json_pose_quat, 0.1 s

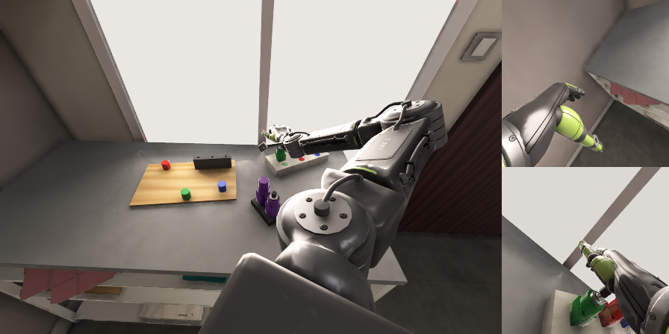R 294 -739 79, 28 -37 -89, 53 -71 47, 0, tips 65 96 80, 23 81 105, 4 84 111, -13 78 106, -31 69 91. L 580 111 232, 0 0 -100, -100 0 0, 96, tips 15 12 123, 21 -106 124, 4 -106 125, -13 -107 122, -28 -104 102. Base. Head -63 41. Camera 60 -77 569, 35 -67 -66, -89 -46 0
{"right": {"position": [0.294, -0.739, 0.079], "rotation": [0.227, 0.922, 0.304, 0.076], "gripper": 0.000, "thumb": [0.065, 0.096, 0.080], "index": [0.023, 0.081, 0.105], "middle": [0.004, 0.084, 0.111], "ring": [-0.013, 0.078, 0.106], "little": [-0.031, 0.069, 0.091]}, "left": {"position": [0.580, 0.111, 0.232], "rotation": [0.000, 0.707, -0.707, -0.001], "gripper": 0.096, "thumb": [0.015, 0.012, 0.123], "index": [0.021, -0.106, 0.124], "middle": [0.004, -0.106, 0.125], "ring": [-0.013, -0.107, 0.122], "little": [-0.028, -0.104, 0.102]}, "base": [0.000, 0.000, 0.000], "head": [-1.091, 0.720]}

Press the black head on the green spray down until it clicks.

{"right": {"thumb": [0.065, 0.096, 0.079], "middle": [0.004, 0.085, 0.112]}, "left": {"position": [0.580, 0.111, 0.231], "rotation": [0.000, 0.707, -0.707, -0.002]}, "head": [-1.090, 0.719]}
